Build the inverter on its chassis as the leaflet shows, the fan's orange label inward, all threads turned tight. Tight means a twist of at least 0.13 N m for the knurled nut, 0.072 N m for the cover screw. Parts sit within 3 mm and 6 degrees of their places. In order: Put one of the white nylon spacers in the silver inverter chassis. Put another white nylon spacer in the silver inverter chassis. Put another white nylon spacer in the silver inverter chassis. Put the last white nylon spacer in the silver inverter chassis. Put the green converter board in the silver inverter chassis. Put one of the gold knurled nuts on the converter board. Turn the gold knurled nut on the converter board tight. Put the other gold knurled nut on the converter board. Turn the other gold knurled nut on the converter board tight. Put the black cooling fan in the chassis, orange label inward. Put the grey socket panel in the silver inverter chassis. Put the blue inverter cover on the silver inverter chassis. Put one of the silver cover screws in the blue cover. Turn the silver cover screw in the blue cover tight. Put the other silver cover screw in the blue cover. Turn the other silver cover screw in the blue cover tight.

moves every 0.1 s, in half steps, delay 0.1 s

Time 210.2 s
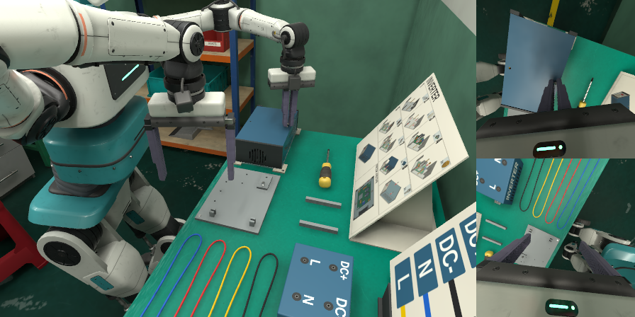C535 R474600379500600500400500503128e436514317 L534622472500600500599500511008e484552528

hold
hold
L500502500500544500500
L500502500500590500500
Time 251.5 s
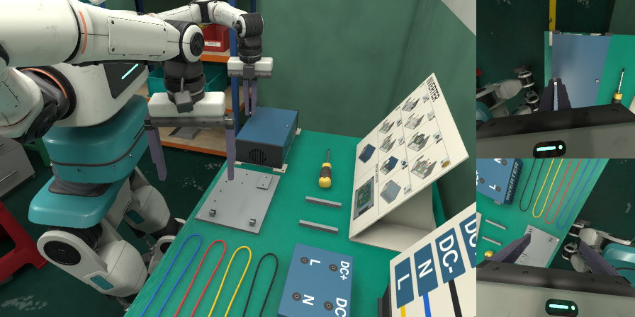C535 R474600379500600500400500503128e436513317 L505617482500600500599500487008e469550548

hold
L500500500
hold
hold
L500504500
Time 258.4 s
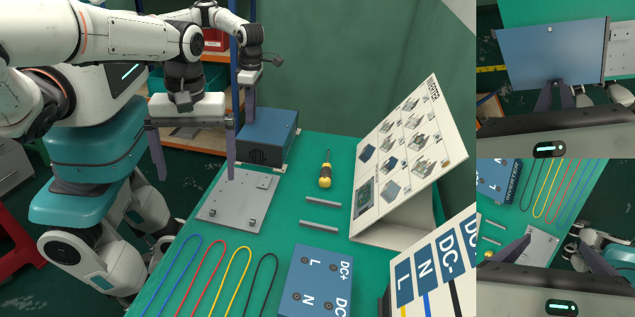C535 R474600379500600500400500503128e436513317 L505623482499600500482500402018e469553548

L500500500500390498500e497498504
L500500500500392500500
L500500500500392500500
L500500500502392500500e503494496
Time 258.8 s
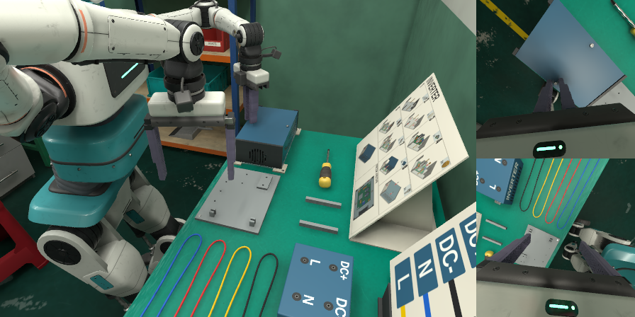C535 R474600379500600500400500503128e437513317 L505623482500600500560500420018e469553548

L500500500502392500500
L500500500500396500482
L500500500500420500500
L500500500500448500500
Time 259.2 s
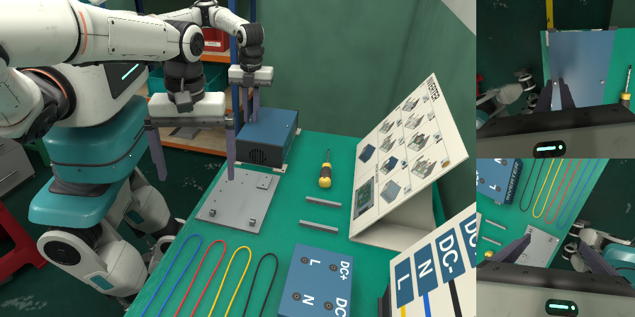C535 R474600379500600500400500503128e436513317 L505623482500600500599500488018e469553548

L500500500500474500500
hold
hold
hold
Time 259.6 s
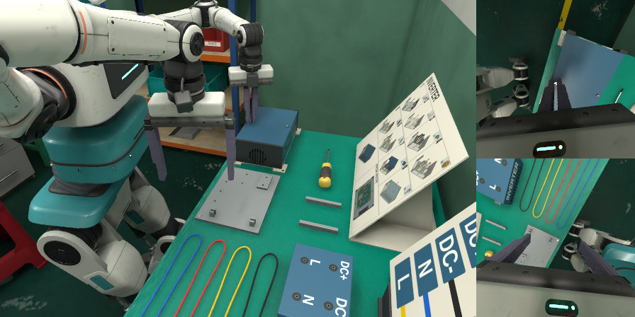C535 R474600379500600500400500503128e436513317 L505623482500600500599500512008e469553548

hold
L500500500500544500500
L500500500500588500500e500496500
L500500500500604500500
L500500500500604500500
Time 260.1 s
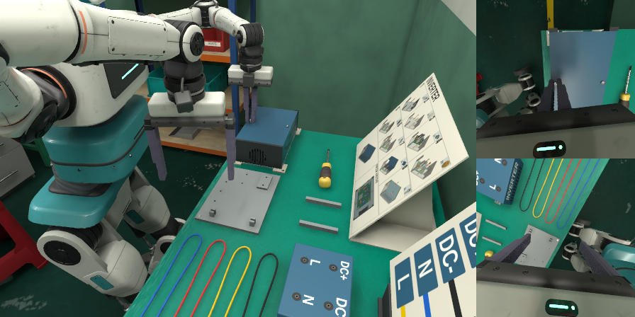C535 R474600379500600500400500503128e436513317 L505623482500600500596500470008e469553548

L500500500500604500500
L500500500500604500500
L500500500500604500500e500494498
L500500500500604500500
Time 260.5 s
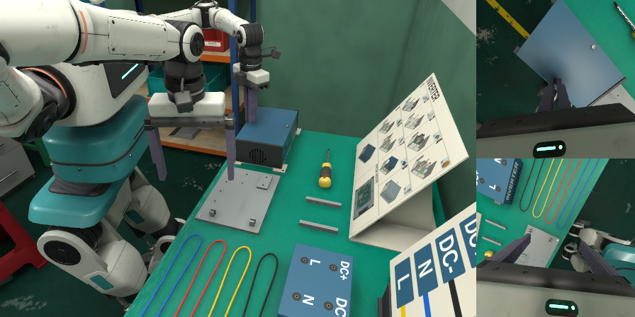C535 R474600379500600500400500503128e437513317 L505623482500600500546500411008e469554548

L500500500500604500500
L500500500500604500500
L500500500500604502500
L500500500500604502500
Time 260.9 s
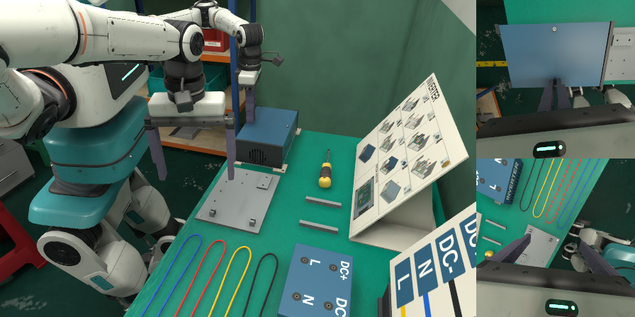C535 R474600379500600500400500503128e436513317 L505623482500600500470500405008e469553548

L500500500500602500500e500498500
L500500500498602500500
L500500500498604500500
L500500500500604500500
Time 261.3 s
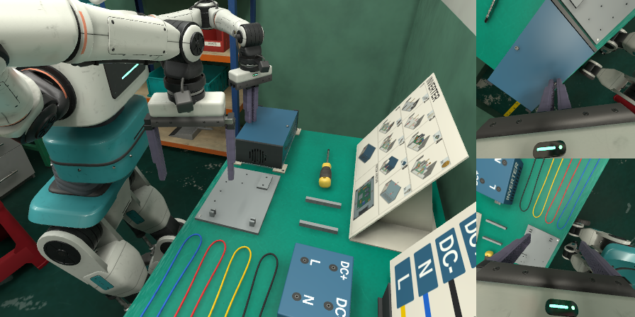C535 R474600379500600500400500503128e436513317 L505623482500600500411500454008e469554548

L500500500500604500500e500496500
L500500500500604500500
L500500500500604500500
L500500500500604500500
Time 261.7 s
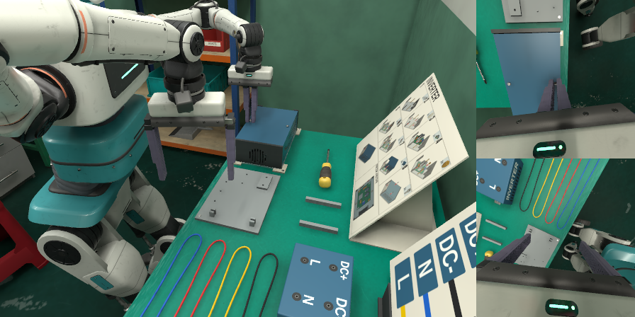C535 R474600379500600500400500503128e437513317 L505623482500600500405500530008e469554548

L500500500500604500500
L500498500500604500500e500498500
L500498500500604500500
L500498500500604500500
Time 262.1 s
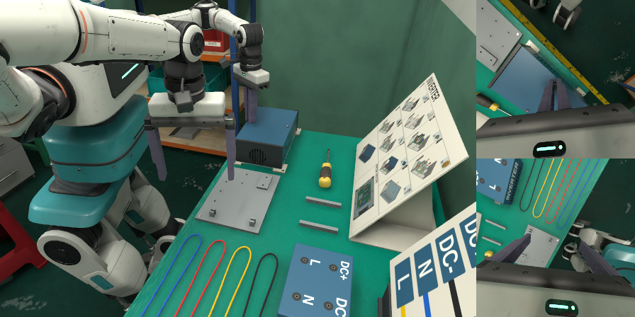C535 R474600379500600500400500503128e437513317 L505623482500600500454500589008e469554548

L500498500500604500500
L500498500500604500500e500496500
L500498500500604500500
L500498500500600500500
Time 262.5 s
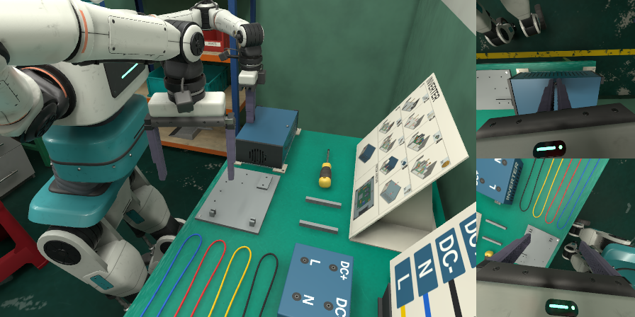C535 R474600379500600500400500503128e437513317 L505623482500600500531500595008e469555548

L500498500500576500500
L500498500500546500510
L500498500500508500500
L500498500500472500500
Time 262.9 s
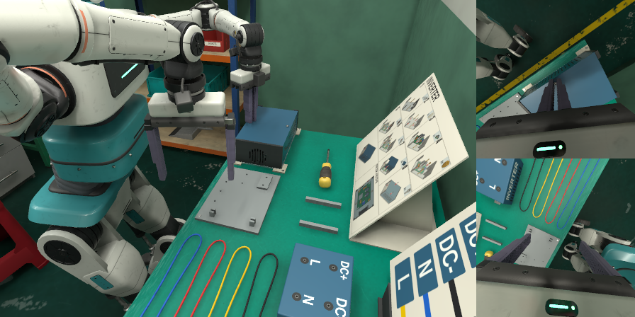C535 R474600379500600500400500503128e437513317 L505623482500600500571500570011e469555548

L500500500502434500500e500492500
L500502502502406500500
L500500500500394500500
L500500500500390500500
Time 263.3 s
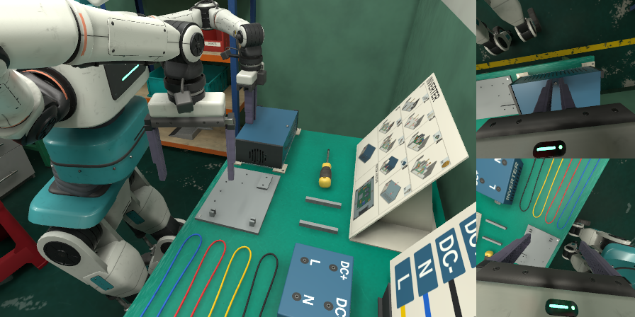C535 R474600379500600500400500503128e436514317 L505623482500600501524499597018e469554548

L500500500500390500500
L500500500500392500500e497496504
L498500500500392500500
L498500500500392500500
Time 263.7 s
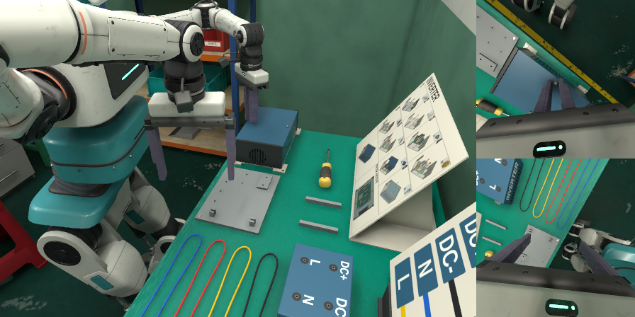C535 R474600379500600500400500503128e436513317 L505623482500600500445500584018e469554548

L500502500500392500500
L502500500500390500500e500498500
L500500500500390500500
L500500500500392500500
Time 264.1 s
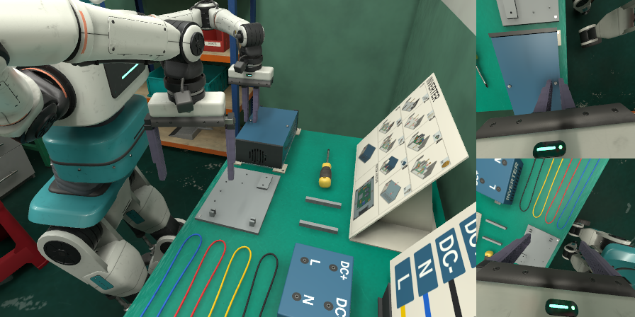C535 R474600379500600500400500503128e437513317 L505623482499600500401499516018e469554548

L500500500500392500500e500496498
L500498500500390498500
L500498500500392498500
L500500500500392500500
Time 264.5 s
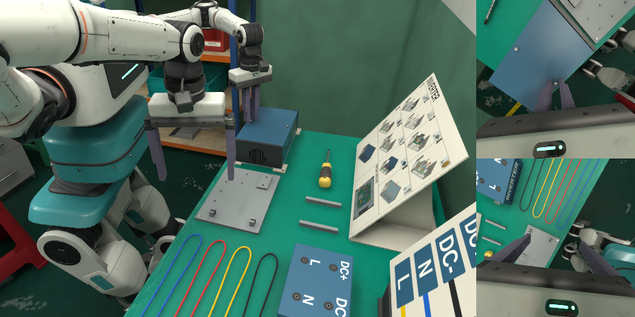C535 R474600379500600500400500503128e437513317 L505623482500600500421500439018e469554548

L500502500500390502500e500496500
L500500500500392500500
L500500500502392500500
L500500500502392500500
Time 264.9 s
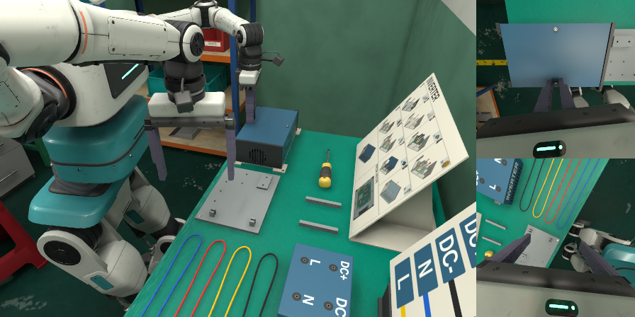C535 R474600379500600500400500503128e436513317 L505623482500600500491500400018e469553548

L500500500500392500500
L500500500500390500500e497496504
L500500500500390500500
L500500500500392500500
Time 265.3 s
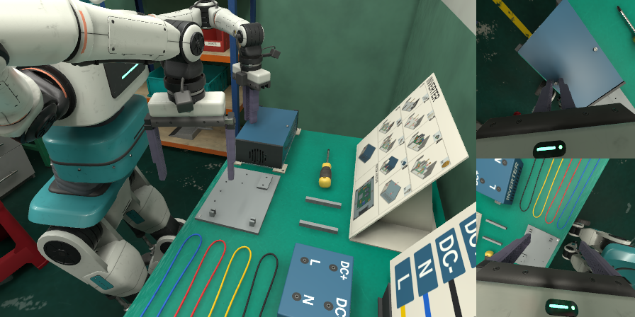C535 R474600379500600500400500503128e437513317 L505623482500600500567500426018e469553548

L500500500500392500500e500494498
L500500500502396500482
L500500500502420500500
L500500500500450500500
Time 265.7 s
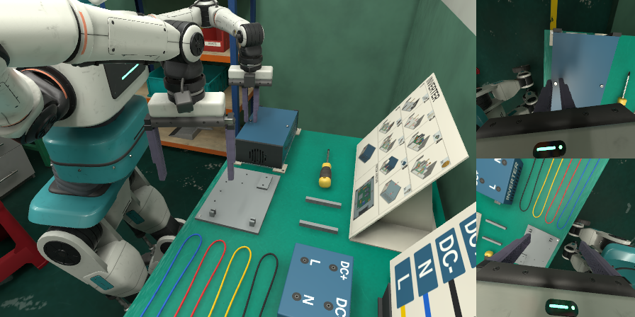C535 R474600379500600500400500503128e436513317 L505623482500600500600500495017e469552548

L500500500500476500500
L500500500500492500500
hold
hold
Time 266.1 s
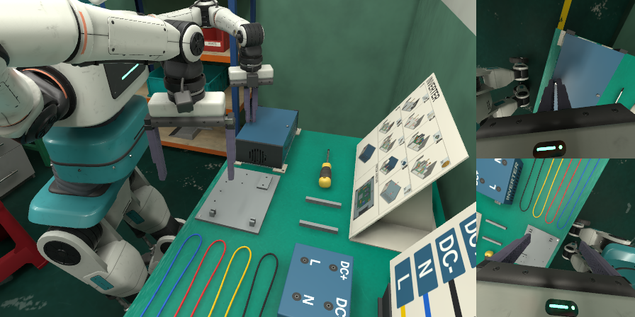C535 R474600379500600500400500503128e436513317 L505623482500600500599500511008e469553548

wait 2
L500500500500544500500
L500500500500588500500
L500500500500602500500
L500500500500602500500e497496504
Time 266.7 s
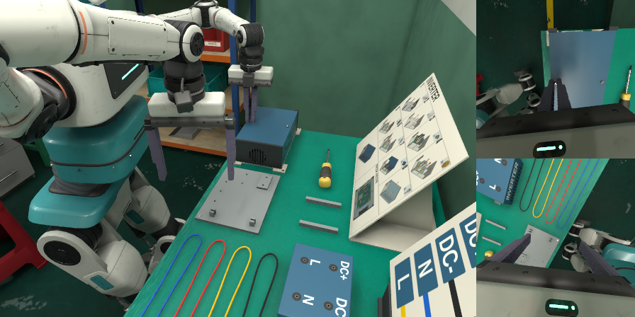C535 R474600379500600500400500503128e436513317 L505623482500600500595500470008e469553548

L500500500500604500500
L500500500500604500500
L500500500500604500500
L500500500500604502500
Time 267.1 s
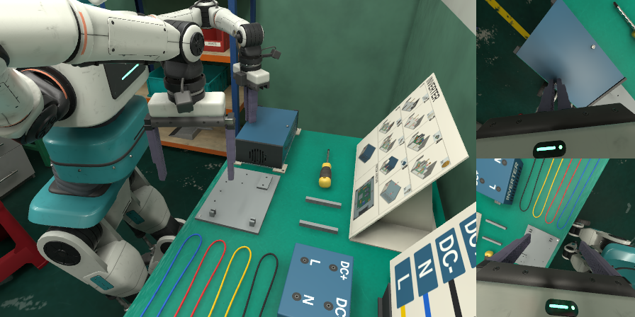C535 R474600379500600500400500503128e436513317 L505623482500600501546500411008e469553548

L500500500500604502500e500494500
L500500500498604500500
L500500500498604500500
L500500500500604500500
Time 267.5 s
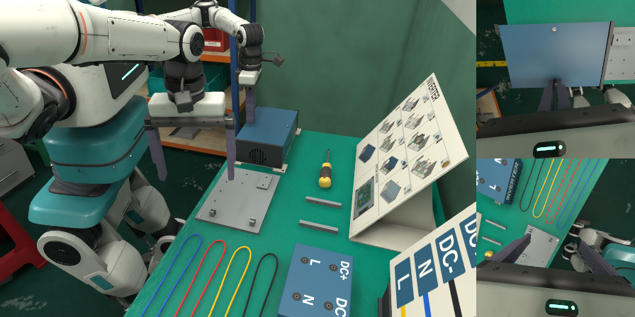C535 R474600379500600500400500503128e436513317 L505623482500600500469500405008e469553548

L500500500500604500500
L500500500500604500500
L500500500500602500500e500498500
L500500500500602502500
